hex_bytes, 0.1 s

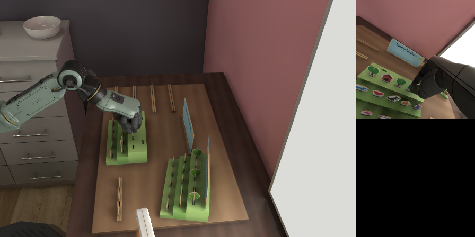R -132 693 799, 13 99 2, 99 -13 -5, 0, tips 20 48 148, 22 63 150, 8 54 76, -13 51 68. Base. Camera 797, 2 63 78, 100 -3 0

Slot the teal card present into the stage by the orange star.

7FE80F81C800800800FFF800800800800800800800800800800800800800800800
